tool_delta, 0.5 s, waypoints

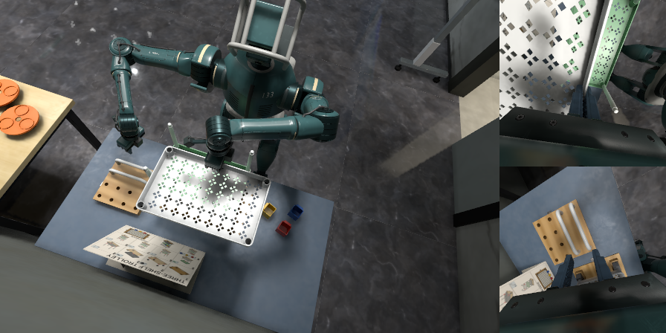R -411 1032 536, -21 98 2, 47 9 88, 36. L -23 766 350, 0 100 0, 30 0 95, 4. Base. Camera 1949, 9 91 41, 99 -10 0

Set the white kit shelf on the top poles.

R500500499 L575628509500500501497
